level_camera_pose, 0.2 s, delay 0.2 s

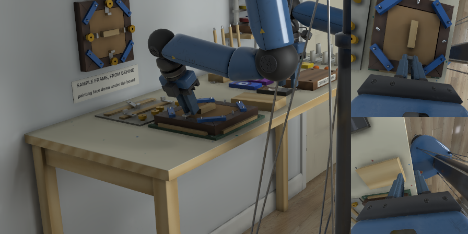R 316 415 1723, 0 100 0, 77 0 -64, 32. L 17 438 1579, 29 89 34, 76 0 -65, 15. Base. Camera 500, -2 28 96, 100 6 0
R579604681500600500577500436032 L504610645529589534576500435015 B500500500

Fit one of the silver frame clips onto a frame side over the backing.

L504612645529589534576500435000
